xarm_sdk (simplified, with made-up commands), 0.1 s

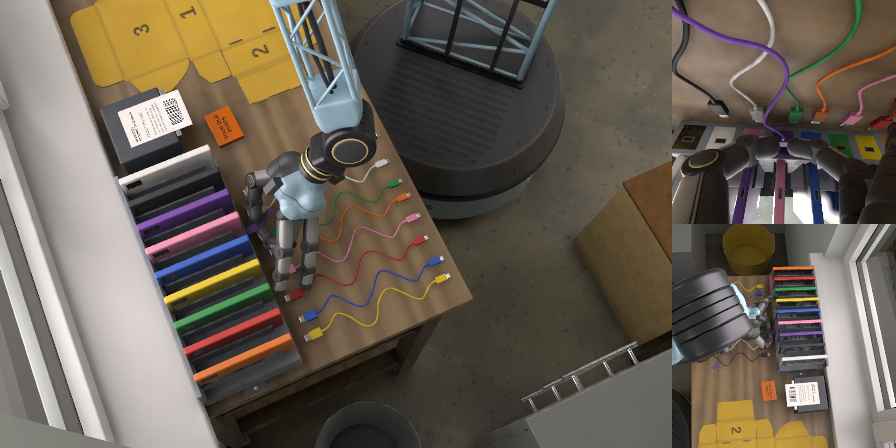R 708 -187 775, 47 -41 -78, 66 75 0, 8, tips 0 -17 158, 30 127 155, 0 14 160, -30 126 155. Camera 1074 107 2052, -31 -13 -94, -38 92 0
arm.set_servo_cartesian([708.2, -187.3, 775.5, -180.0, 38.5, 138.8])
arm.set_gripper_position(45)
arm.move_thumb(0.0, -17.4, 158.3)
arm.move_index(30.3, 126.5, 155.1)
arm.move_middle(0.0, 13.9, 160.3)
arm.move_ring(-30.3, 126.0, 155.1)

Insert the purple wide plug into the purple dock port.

arm.set_servo_cartesian([712.8, -191.5, 775.3, -180.0, 38.7, 138.9])
arm.set_gripper_position(0)
arm.move_thumb(0.0, 1.8, 145.4)
arm.move_middle(0.0, -15.2, 139.1)
arm.move_ring(-30.3, 125.3, 155.8)
